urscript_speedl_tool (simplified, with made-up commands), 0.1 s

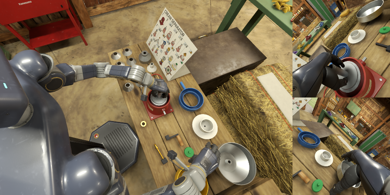R 238 648 7, 20 97 15, 77 -25 59, 96, tips 15 -12 123, 21 106 124, 4 106 125, -13 107 122, -28 104 102. L 71 703 317, 2 100 -1, -100 2 -4, 32, tips 15 -23 124, 24 -70 126, 6 -70 125, -10 -41 61, -22 -40 55. Base. Camera 864, -1 92 40, 100 1 0

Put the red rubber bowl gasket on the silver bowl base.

right: speedl(in_tool([0.000, 0.000, 0.000, 0.00, 0.00, 0.00]), a=5)
right: rq_move(0)
right: set_thumb([0.000, 0.000, 0.000])
right: set_index([0.000, 0.000, 0.000])
right: set_middle([0.000, 0.000, 0.000])
right: set_ring([0.000, 0.000, 0.000])
right: set_little([0.000, 0.000, 0.000])
left: speedl(in_tool([0.001, -0.001, -0.063, 0.00, 0.00, 0.00]), a=5)
left: rq_move(171)
left: set_thumb([0.000, 0.000, 0.000])
left: set_index([0.000, 0.000, 0.000])
left: set_middle([0.000, 0.000, 0.000])
left: set_ring([0.000, 0.000, 0.000])
left: set_little([0.003, 0.009, 0.010])
set_base([0.000, 0.000, 0.00])
